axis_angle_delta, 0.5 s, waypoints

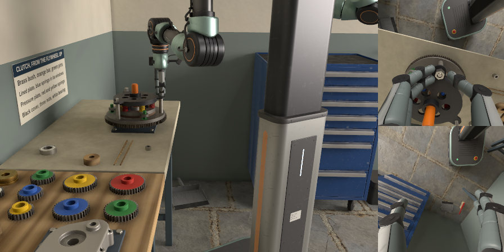R 301 -339 227, 0 0 -100, 0 100 0, 126, tips 0 -75 146, 12 74 147, -12 74 147. L 325 245 140, 2 -1 -100, -94 34 -2, 23, tips 0 21 145, 12 -20 147, -12 -19 147. Base. Camera -878 785 455, 83 -46 -32, -48 -88 1

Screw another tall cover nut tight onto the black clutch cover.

right position: 0.0 0.0 0.0; thumb: 0.0 0.0 0.0; index: 0.0 0.0 0.0; middle: 0.0 0.0 0.0
left position: 0.1 -0.4 0.0; rotation: 0.00 0.00 1.00 68.7; gripper: 2.3; thumb: 0.0 0.0 0.0; index: 0.0 -0.1 0.0; middle: 0.0 0.0 0.0
base: 0.0 0.0 0.0
